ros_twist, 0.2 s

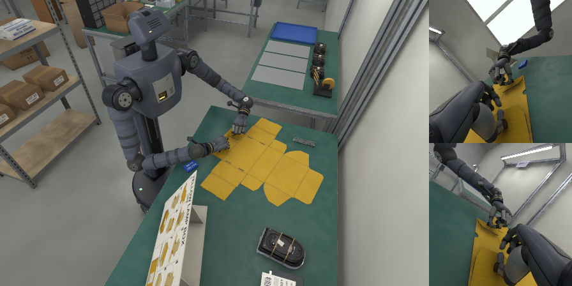R 433 87 819, 13 51 -85, 21 82 53, 0, tips 17 36 104, 19 57 106, 6 43 69, -10 41 61, -22 40 55. L 431 186 819, 14 -50 -85, -23 82 -53, 0, tips 18 -36 104, 19 -57 105, 6 -44 69, -10 -41 61, -22 -40 55. Base. Camera 911 -683 1797, -40 56 -72, 80 60 2

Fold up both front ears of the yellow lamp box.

right_twist: {linear: {x: 0.006, y: -0.064, z: 0.142}, angular: {x: -0.41, y: 0.09, z: 0.00}}
right_gripper: {position: 0.012}
right_thumb: {thumb_x: 0.000, thumb_y: -0.015, thumb_z: 0.000}
right_index: {index_x: 0.000, index_y: 0.000, index_z: 0.000}
right_middle: {middle_x: 0.000, middle_y: 0.000, middle_z: 0.000}
right_ring: {ring_x: 0.000, ring_y: 0.000, ring_z: 0.000}
right_little: {little_x: 0.000, little_y: 0.000, little_z: 0.000}
left_twist: {linear: {x: 0.003, y: 0.063, z: 0.145}, angular: {x: 0.39, y: 0.12, z: 0.00}}
left_gripper: {position: 0.003}
left_thumb: {thumb_x: -0.005, thumb_y: 0.026, thumb_z: 0.010}
left_index: {index_x: -0.006, index_y: -0.030, index_z: 0.007}
left_middle: {middle_x: 0.000, middle_y: -0.003, middle_z: 0.008}
left_ring: {ring_x: 0.000, ring_y: 0.000, ring_z: 0.010}
left_little: {little_x: -0.001, little_y: 0.001, little_z: 0.012}
cmd_vel: {linear: {x: 0.000, y: 0.000}, angular: {z: 0.00}}
